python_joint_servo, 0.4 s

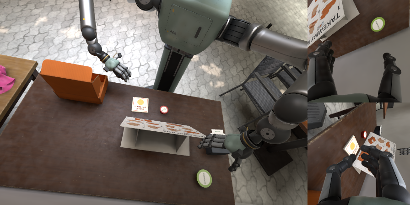R joints 29 93 -69 124 -22 33 37, 328 -232 143, 8 86 -50, 8 50 86, 11, tips 0 -15 145, 23 13 146, 0 13 147, -23 13 147. L joints 125 49 -121 91 -70 19 22, 616 322 319, 22 -12 -97, 35 94 -4, 126, tips 0 74 145, 23 -72 147, 0 -72 147, -23 -72 147. Torso joints 758. Base. Camera 825 26 883, -49 -4 -87, -37 92 16
right.servo_j([0.501, 1.629, -1.198, 2.163, -0.383, 0.578, 0.646])
right.gripper.move(0.011)
right.move_thumb(0.000, -0.015, 0.145)
right.move_index(0.023, 0.013, 0.146)
right.move_middle(0.000, 0.013, 0.147)
right.move_ring(-0.023, 0.013, 0.147)
left.servo_j([2.180, 0.856, -2.119, 1.595, -1.227, 0.332, 0.392])
left.gripper.move(0.126)
left.move_thumb(0.000, 0.074, 0.145)
left.move_index(0.023, -0.072, 0.147)
left.move_middle(0.000, -0.072, 0.147)
left.move_ring(-0.023, -0.072, 0.147)
torso.move(0.758)
base.move(0.000, 0.000, 0.000)

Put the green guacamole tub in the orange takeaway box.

right.servo_j([0.516, 1.407, -1.174, 2.190, -0.443, 0.430, 0.784])
right.gripper.move(0.043)
right.move_thumb(0.000, -0.032, 0.145)
right.move_index(0.023, 0.031, 0.146)
right.move_middle(0.000, 0.031, 0.147)
right.move_ring(-0.023, 0.031, 0.147)
left.servo_j([2.026, 0.864, -2.124, 1.471, -1.153, 0.256, 0.543])
left.gripper.move(0.115)
left.move_thumb(0.000, 0.068, 0.145)
left.move_index(0.023, -0.065, 0.147)
left.move_middle(0.000, -0.065, 0.147)
left.move_ring(-0.023, -0.066, 0.147)
